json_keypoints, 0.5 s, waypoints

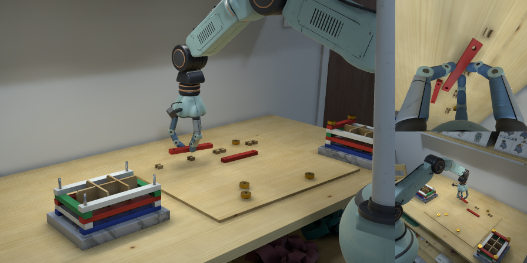R 635 -12 70, 0 -1 -100, 98 -21 1, 23, tips 0 -20 146, 16 11 145, -15 10 145. Base. Camera -402 884 514, 71 -64 -28, -66 -75 1
{"arm": {"points": [634.9, -11.0, 189.7, 614.6, -7.2, 69.6, 656.2, -16.3, 69.8], "thumb": [0.0, -20.2, 146.3], "index": [15.9, 10.6, 145.3], "middle": [-15.3, 10.4, 145.2]}, "base": [0.0, 0.0, 0.000]}

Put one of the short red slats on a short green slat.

{"arm": {"points": [601.1, 114.1, 226.1, 589.0, 122.2, 106.2, 611.7, 105.8, 106.1], "thumb": [0.0, -15.8, 144.6], "index": [16.9, 8.4, 145.4], "middle": [-14.9, 6.5, 144.4]}, "base": [0.1, 0.5, 0.000]}
